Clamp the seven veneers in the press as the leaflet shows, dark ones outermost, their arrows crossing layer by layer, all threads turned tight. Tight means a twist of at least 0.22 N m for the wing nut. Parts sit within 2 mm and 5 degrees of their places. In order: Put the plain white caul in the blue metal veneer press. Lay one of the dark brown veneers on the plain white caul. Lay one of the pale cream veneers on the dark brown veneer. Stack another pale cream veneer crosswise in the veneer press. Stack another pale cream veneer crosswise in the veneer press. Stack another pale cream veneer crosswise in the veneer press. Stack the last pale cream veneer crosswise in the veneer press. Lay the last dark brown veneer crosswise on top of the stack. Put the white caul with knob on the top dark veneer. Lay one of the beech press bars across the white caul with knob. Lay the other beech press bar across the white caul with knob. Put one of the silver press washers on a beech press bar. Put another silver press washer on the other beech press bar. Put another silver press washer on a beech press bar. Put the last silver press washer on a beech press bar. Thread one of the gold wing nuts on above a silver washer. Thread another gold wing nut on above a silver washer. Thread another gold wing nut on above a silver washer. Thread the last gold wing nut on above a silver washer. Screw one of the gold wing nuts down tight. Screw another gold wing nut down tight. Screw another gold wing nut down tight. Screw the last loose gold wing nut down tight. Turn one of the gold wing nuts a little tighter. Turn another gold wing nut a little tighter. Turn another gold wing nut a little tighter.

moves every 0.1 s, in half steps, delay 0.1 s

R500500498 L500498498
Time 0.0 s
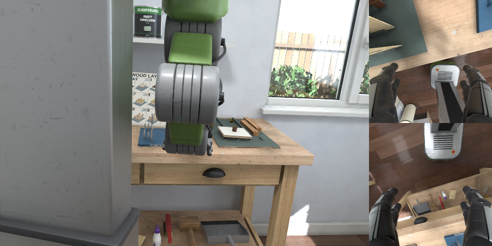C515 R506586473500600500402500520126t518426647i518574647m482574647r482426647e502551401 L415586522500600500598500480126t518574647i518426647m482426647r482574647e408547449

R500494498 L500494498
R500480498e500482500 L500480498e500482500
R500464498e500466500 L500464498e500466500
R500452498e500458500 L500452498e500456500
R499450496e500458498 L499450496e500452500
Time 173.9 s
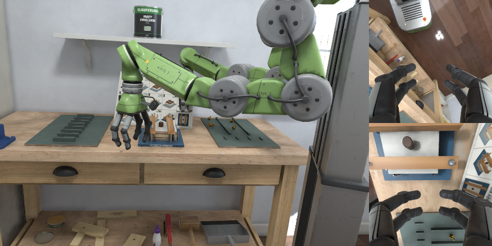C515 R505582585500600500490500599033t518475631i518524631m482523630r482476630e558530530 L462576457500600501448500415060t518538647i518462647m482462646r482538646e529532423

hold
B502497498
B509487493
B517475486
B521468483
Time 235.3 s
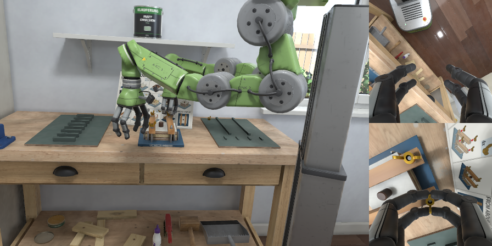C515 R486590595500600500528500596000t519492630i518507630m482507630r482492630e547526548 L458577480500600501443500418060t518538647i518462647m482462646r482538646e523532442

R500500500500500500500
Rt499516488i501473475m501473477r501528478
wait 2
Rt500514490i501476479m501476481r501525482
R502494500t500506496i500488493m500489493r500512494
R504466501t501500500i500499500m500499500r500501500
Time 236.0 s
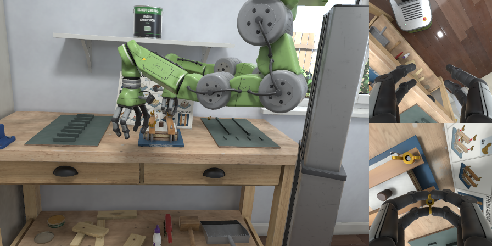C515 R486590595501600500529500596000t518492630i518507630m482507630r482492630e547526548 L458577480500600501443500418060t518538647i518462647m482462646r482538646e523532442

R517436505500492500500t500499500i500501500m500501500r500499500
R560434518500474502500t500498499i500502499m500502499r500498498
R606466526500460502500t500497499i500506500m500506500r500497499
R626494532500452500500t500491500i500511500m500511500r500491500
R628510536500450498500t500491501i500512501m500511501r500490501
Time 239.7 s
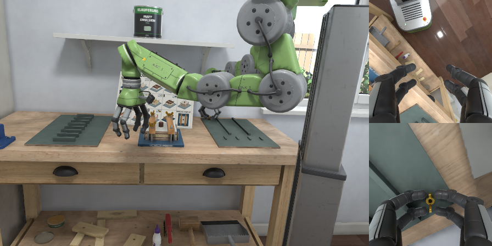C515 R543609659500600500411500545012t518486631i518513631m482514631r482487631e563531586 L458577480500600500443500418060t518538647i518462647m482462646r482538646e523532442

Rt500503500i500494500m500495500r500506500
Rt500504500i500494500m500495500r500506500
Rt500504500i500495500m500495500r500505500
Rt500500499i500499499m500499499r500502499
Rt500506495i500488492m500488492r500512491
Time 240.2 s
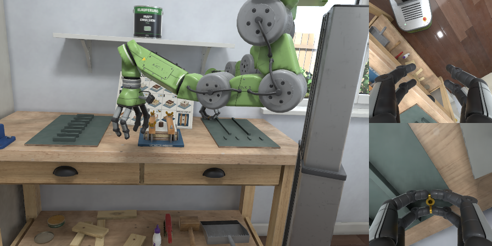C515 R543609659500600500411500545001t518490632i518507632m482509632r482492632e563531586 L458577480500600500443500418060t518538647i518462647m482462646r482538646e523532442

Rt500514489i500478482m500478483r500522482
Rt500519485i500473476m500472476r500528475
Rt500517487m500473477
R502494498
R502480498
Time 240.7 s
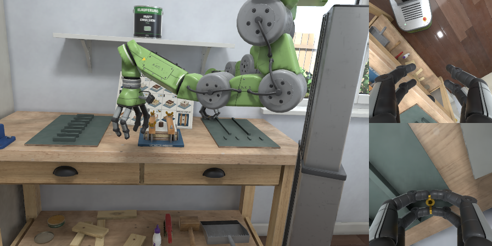C515 R543609659500600500411500545000t519492630i518506630m482508630r482493631e563531586 L458577480500600500443500418060t518538647i518462647m482462646r482538646e523532442

R501464496
R501444484
R500432465
R497442429
R497462395
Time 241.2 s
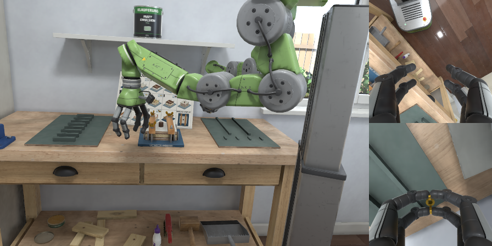C515 R543595652499600501411499545000t519492630i518506630m482508630r482492631e565532576 L458577480500600500443500418060t518538647i518462647m482462646r482538646e523532442

R496472377
R493474373
R489476372
R482476377e516506408
R451474397e501506439
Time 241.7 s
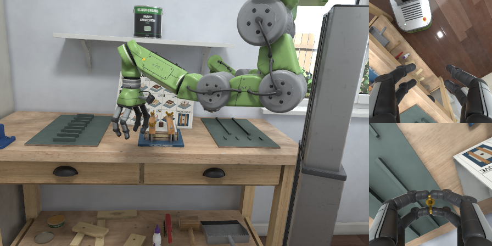C515 R541589621499600502411499545000t519492630i518506630m482508630r482492631e569537552 L458577480500600500443500418060t518538647i518462647m482462646r482538646e523532442

R418474419e486500468
R405474424
R404476420
R407478413
R410478408
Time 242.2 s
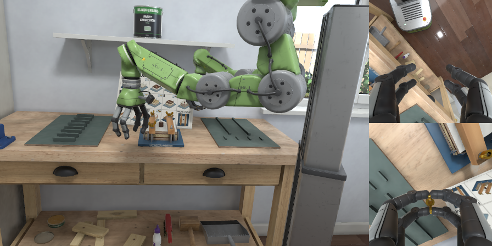C515 R519582599500600501411500545000t519492630i518506630m482508630r482492631e567535539 L458577480500600500443500418060t518538647i518462647m482462646r482538646e523532442

R412480406
R414486404
R419494399
R432498392
R456500382
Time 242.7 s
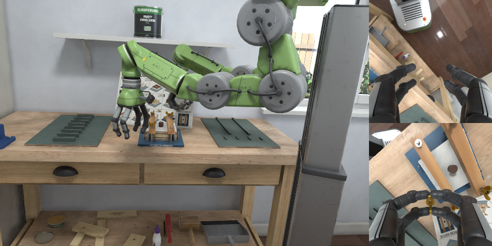C515 R496578572500600501411500545000t519492630i518506630m482508630r482492631e561532534 L458577480500600500443500418060t518538647i518462647m482462646r482538646e523532442

R480502376
R495506381
R502512398
R505526436
R502536475
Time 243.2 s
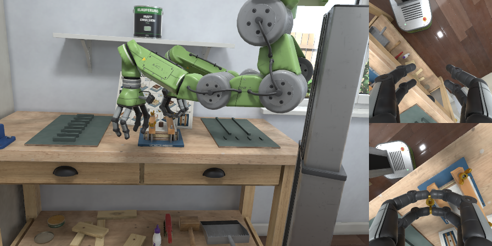C515 R492581542500600501411499545000t519492630i518506630m482508630r482492631e566535525 L458576479500600501443501418060t518538647i518462647m482462646r482538646e523532442

R499532496
R500522500
R502512500
R504502497
hold
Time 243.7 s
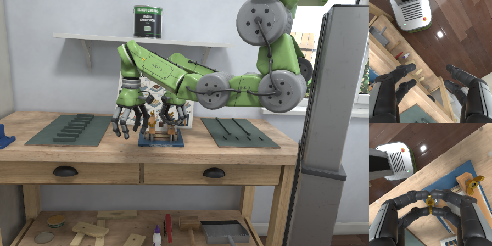C515 R492587542500600500411500545000t519492630i518506630m482508630r482492631e566538525 L458577480500600501443500418060t518538647i518462647m482462646r482538646e523532442

hold
hold
hold
hold
hold
hold
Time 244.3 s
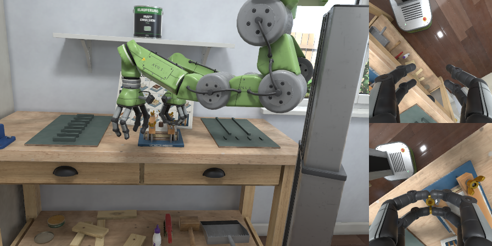C515 R492587542500600500411500545000t519492630i518506630m482508630r482492631e566538525 L458577480500600501443500418060t518538647i518462647m482462646r482538646e523532442

hold
hold
R502500502t500516488r500529474
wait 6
R502498502
R501500506
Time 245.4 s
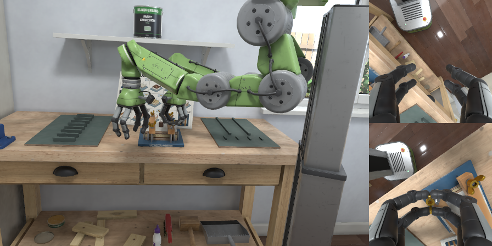C515 R492587542500600500411500545000t519492630i518506630m482508630r482492631e566538525 L458577480500600501443500418060t518538647i518462647m482462646r482538646e523532442

R497500509
R498500511
R500498510
R500498510
R498498511
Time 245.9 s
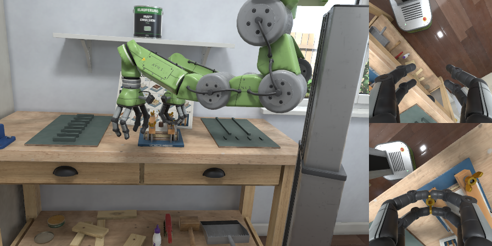C515 R491587544500600500411500545000t519492630i518506630m482508630r482492631e565538525 L458577480500600501443500418060t518538647i518462647m482462646r482538646e523532442

R498500511
R499502506
R499502504
R500502502
R502504500
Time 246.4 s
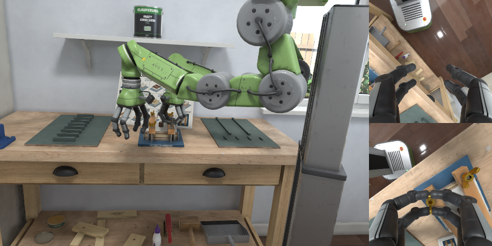C515 R490588547500600500411500545000t519492630i518506630m482508630r482492631e564538526 L458577480500600501443500418060t518538647i518462647m482462646r482538646e523532442

R502506500
R502506500
R502506500
R502506498500502500500
R502504500500532500500
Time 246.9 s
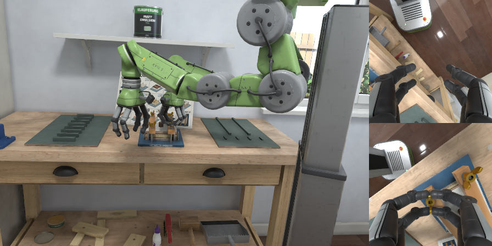C515 R490589547500600500411500545000t519492630i518506630m482508630r482492631e564539526 L458577480500600501443500418060t518538647i518462647m482462646r482538646e523532442

R502502500500574500500
R502500500500600500500
R502500500500606500500t500516489i500472475
R502500500500604500500
R500500500500604500500
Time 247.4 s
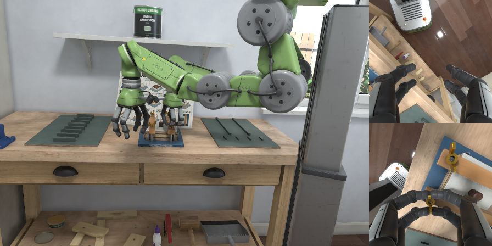C515 R490590547500600500468500595000t519492630i518507630m482508630r482493631e564534526 L458577480500600501443500418060t518538647i518462647m482462646r482538646e523532442

R500500500500574500500
R500500500500530500500
hold
hold
Rt500510493i500480485m500481486r500521484
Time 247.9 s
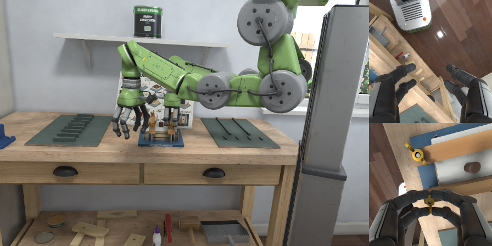C515 R490590547501600500511499599000t519492630i518506630m482508630r482492631e564534526 L458577480500600501443500418060t518538647i518462647m482462646r482538646e523532442

R500494500t500503498i500494497m500495497r500506497
R500476500t500499500i500501500m500501500r500500501
R500458500t500498500r500499500
R500446500500500502500t500498499i500502499m500502499r500498499
R506456499t500496500i500506500m500504500r500495499
R504476499t500495500i500508500m500507500r500493499
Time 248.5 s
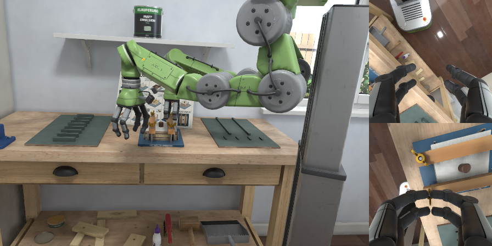C515 R490581547500600500511500599005t519489630i518509630m482510630r482490631e563534526 L458577480500600501443501418060t518538647i518462647m482462646r482538646e523532442

Rm500506501r500494500
hold
hold
Rt500500501i500492502
Ri500505505
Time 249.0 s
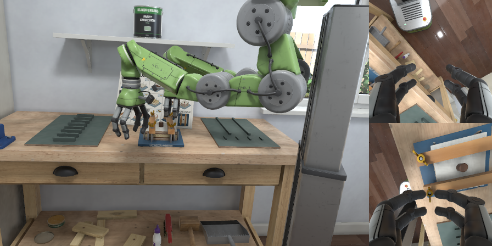C515 R490580547500600500511500599014t519485630i518514631m482515631r482485631e563534527 L458577480500600501443500418060t518538647i518462647m482462646r482538646e523532442

Ri500516506
Ri500516506
R502498500i500517505
Ri500513504
Ri500512503
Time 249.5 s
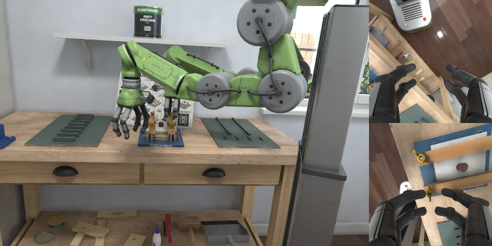C515 R490580547500600500511500599032t519485631i518533640m482515631r482484631e563534527 L458577480500600501443500418060t518538647i518462647m482462646r482538646e523532442

Ri500510503
Ri500508503
Ri500507502
Ri500507502
Ri500507502
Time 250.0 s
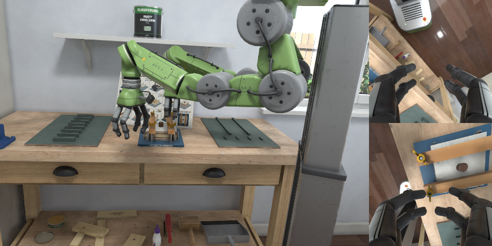C515 R490580547500600500511500599045t519485631i518546644m482515631r482484631e563534527 L458577480500600501443500418060t518538647i518462647m482462646r482538646e523532442

R502500498i500506502
R504500491500494500500i500506502
R509500484500486500500i500507501
R512500477500482500500i500507501
R513500473500480500500i500507501
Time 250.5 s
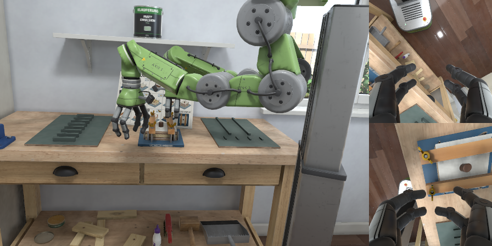C515 R491580545500600500504500600055t519485631i518556646m482516631r482484631e564534526 L458577480500600501443500418060t518538647i518462647m482462646r482538646e523532442

R513500473500478500500i500507500
R513502473498478500500i500507500
R514502475498480500500
R510500478500482500500
R509500482500486500500
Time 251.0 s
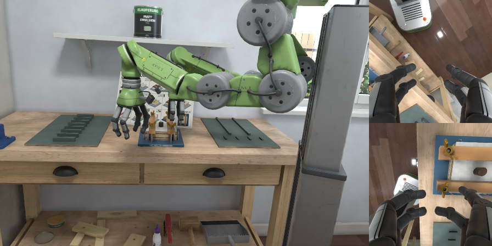C515 R495581538500600500482500598065t519485631i518566647m482516631r482484631e568536524 L458577480500600501443500418060t518538647i518462647m482462646r482538646e523532442

R508502486500490500500
R504500491500494500500
hold
hold
hold
hold
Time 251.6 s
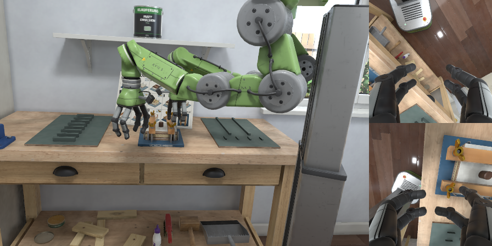C515 R495581536500600500478500597065t519485631i518566647m482516631r482484631e569536523 L458577480500600501443500418060t518538647i518462647m482462646r482538646e523532442

R504500499
R511510502
R519522505
R527524503
R530518497
R531510482
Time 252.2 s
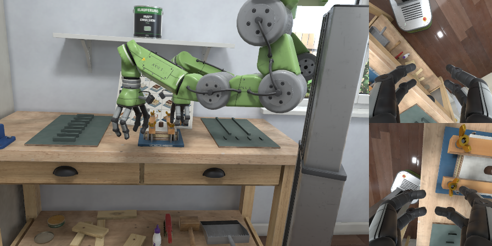C515 R500586536500600500478500597065t519485631i518566647m482516631r482484631e575539523 L458577480500600501443501418060t518538647i518462647m482462646r482538646e523532442

R529502470
R514500467
R496500468
R481500475i500497501
R469498485i500497501
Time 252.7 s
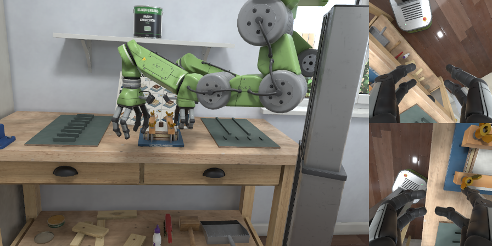C515 R502586529500600501478499598069t519485631i518569646m482516631r482484631e577538522 L458576480500600500443500418060t518538647i518462647m482462646r482538646e523532442

R461498497498498500500
R455500510
R466502524
R482500534i500503499
R502500532
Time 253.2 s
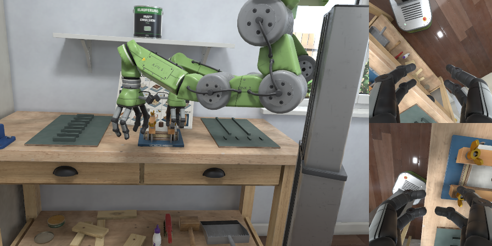C515 R493586532501600500478500597061t519485631i518562648m482516631r482484631e568538523 L457577479500600501444501417060t518538647i518462647m482462646r482538646e523532442

R521500527
R537498516
R543498502
R541500489i500501500
R535500477
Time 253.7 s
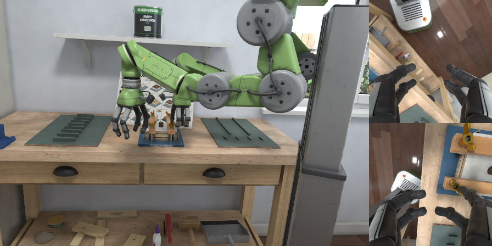C515 R501586535500600500477500597067t519485631i518567646m482516631r482484631e576538522 L458577480500600501443501418060t518538647i518462647m482462646r482538646e523532442

R521500470
R506500466
R489500472
R474500480i500497501
R464498492
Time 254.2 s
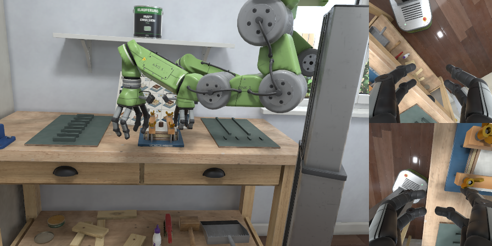C515 R502587529500600500478500597067t519485631i518568646m482516631r482484631e578537522 L458576480500600500443500418060t518538647i518462647m482462646r482538646e523532442

R460498505
R465498521
R475500531
R494500532i500503499
R512500530
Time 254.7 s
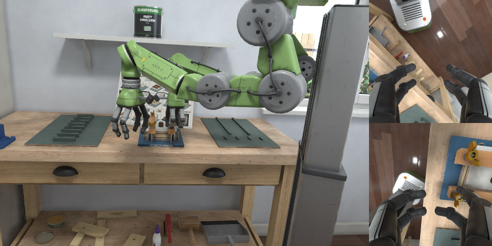C515 R493587532501600500477501597060t519485631i518561648m482516631r482484631e569537523 L458577479500600501443501417060t518538647i518462647m482462646r482538646e523532442

R528498521
R540498509
R542500494
R540500483
R530500472
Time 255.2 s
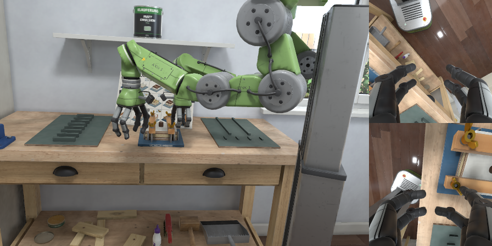C515 R501587535500600500477500597066t519485631i518567647m482516631r482484631e575537523 L458577480500600501443501418060t518538647i518462647m482462646r482538646e523532442

R514500467i500496501
R496500468
R481500475
R467500488i500497501
R461498499
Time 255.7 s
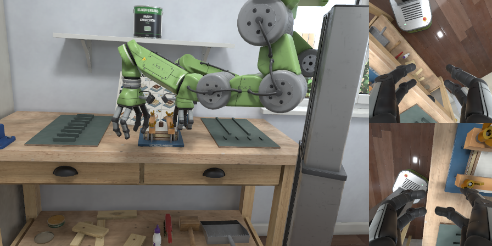C515 R500587529500600500478500598064t519485631i518565647m482516631r482484631e575537522 L458576480500600501443500418060t518538647i518462647m482462646r482538646e523532442

R462498513
R468498524
R485500531
R504500532
R523500524i500503499
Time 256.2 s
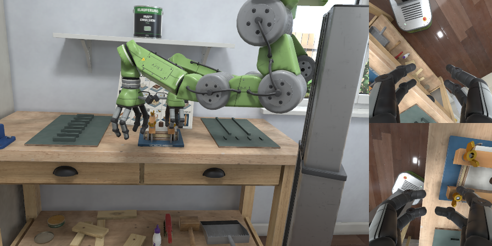C515 R494587534500600500477501597060t519485631i518561648m482516631r482484631e569537523 L458577479500600501443501417060t518538647i518462647m482462646r482538646e523532442

R535500516
R541498503
R543500488
R534500476
R521500470
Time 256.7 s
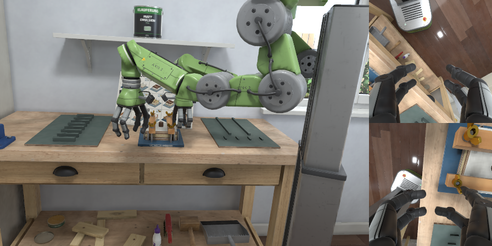C515 R502587535500600500477500597067t519485631i518568646m482516631r482484631e577537522 L458577480500600501443501418060t518538647i518462647m482462646r482538646e523532442

R504500467
R488500470i500496501
R472500481
R462498493
R461498507i500500501
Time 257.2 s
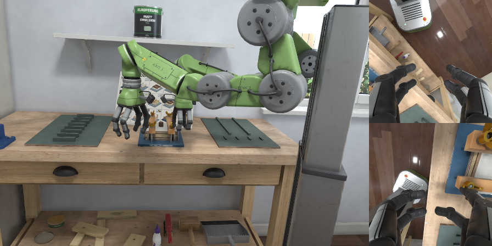C515 R499587528501600500478500598063t519485631i518564647m482516631r482484631e574537522 L458576480500600501443500418060t518538647i518462647m482462646r482538646e523532442

R465498521i500503500
R479500528
R494500532
R513500528
R528496521i500503499
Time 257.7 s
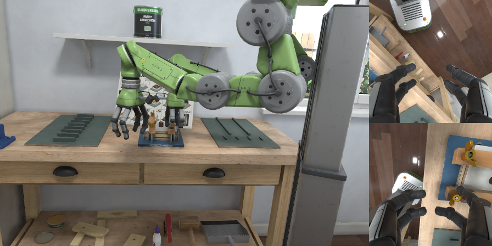C515 R493587534500600500477501597061t519485631i518562648m482516631r482484631e569537523 L458577479500600501444501417060t518538647i518462647m482462646r482538646e523532442

R523478512
R509464506
R502472502
hold
hold
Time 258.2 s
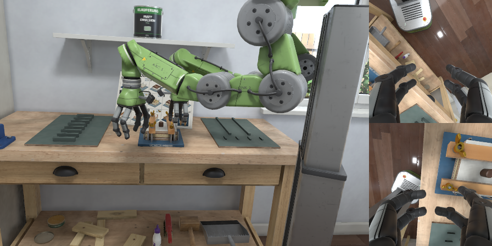C515 R497582537500600500477500597064t519485631i518564647m482516631r482484631e571536523 L458576480500600501443500418060t518538647i518462647m482462646r482538646e523532442

hold
R473496485
R444494471
R435494469
R444496471
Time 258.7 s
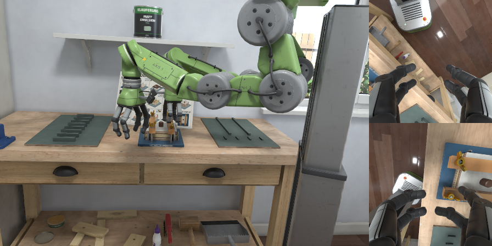C515 R489582533501600500477500597064t519485631i518565647m482516631r482484631e565535524 L458576480500600500443500418060t518538647i518462647m482462646r482538646e523532442

R463506474
R482518477
R489522482
R483518487
R471510497
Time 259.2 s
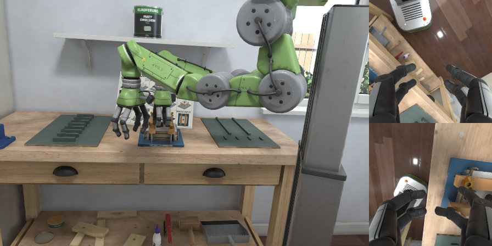C515 R479586526501600500477500597064t519485631i518565647m482516631r482484631e555536523 L458576480500600501443500418060t518538647i518462647m482462646r482538646e523532442

R463502509
R467500520
R479498530i500502500
R498498533
R516498530i500503499
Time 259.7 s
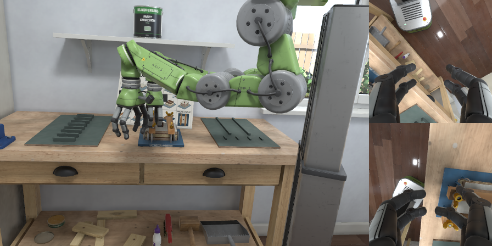C515 R472586531501600500477500597059t519485631i518560649m482516631r482484631e548535524 L458577479500600501443501418060t518538647i518462647m482462646r482538646e523532442

R532500519
R540500507
R542500494i500501500
R539500481
R527500471
